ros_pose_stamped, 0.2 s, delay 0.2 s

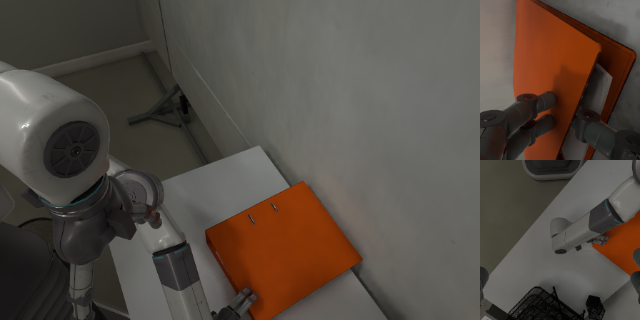R 489 37 1302, 0 0 -100, 0 100 0, 126, tips 0 -75 146, 12 74 147, -12 74 147. L 601 240 784, 30 88 -36, -23 -30 -93, 4, tips 0 11 146, 12 -10 147, -12 -11 146. Camera 701 -109 1736, -22 62 -75, 95 32 -1
right_pose: {position: {x: 0.4892, y: 0.0371, z: 1.3017}, orientation: {x: 0.000, y: -1.000, z: 0.000, w: 0.001}}
right_gripper: {position: 0.1261}
right_thumb: {thumb_x: 0.0000, thumb_y: -0.0749, thumb_z: 0.1456}
right_index: {index_x: 0.0115, index_y: 0.0736, index_z: 0.1467}
right_middle: {middle_x: -0.0115, middle_y: 0.0736, middle_z: 0.1467}
left_pose: {position: {x: 0.6010, y: 0.2399, z: 0.7841}, orientation: {x: -0.804, y: 0.184, z: -0.058, w: 0.562}}
left_gripper: {position: 0.0042}
left_thumb: {thumb_x: 0.0000, thumb_y: 0.0110, thumb_z: 0.1461}
left_index: {index_x: 0.0115, index_y: -0.0100, index_z: 0.1472}
left_middle: {middle_x: -0.0115, middle_y: -0.0106, middle_z: 0.1463}

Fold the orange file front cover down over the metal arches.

right_pose: {position: {x: 0.4891, y: 0.0372, z: 1.3017}, orientation: {x: 0.000, y: -1.000, z: 0.000, w: 0.001}}
left_pose: {position: {x: 0.5636, y: 0.1983, z: 0.7973}, orientation: {x: -0.816, y: 0.204, z: -0.060, w: 0.537}}
left_gripper: {position: 0.0315}
left_thumb: {thumb_x: 0.0000, thumb_y: 0.0239, thumb_z: 0.1460}
left_index: {index_x: 0.0115, index_y: -0.0239, index_z: 0.1465}
left_middle: {middle_x: -0.0115, middle_y: -0.0245, middle_z: 0.1466}
